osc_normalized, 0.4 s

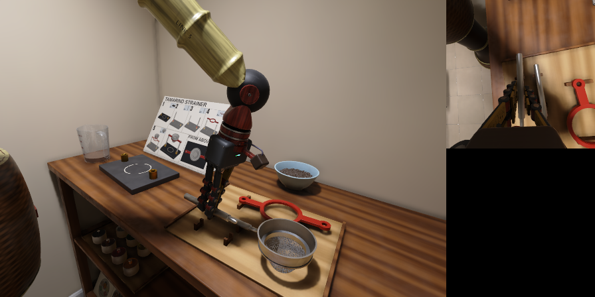R 439 -462 85, -9 24 -97, 99 -7 -11, 15. Base. Camera 80 -757 384, 76 56 -32, 60 -80 3

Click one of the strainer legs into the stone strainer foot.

[0.060, 0.333, 0.121, -0.077, 0.321, -0.330, 1.00, 0.000, 0.000, 0.000]
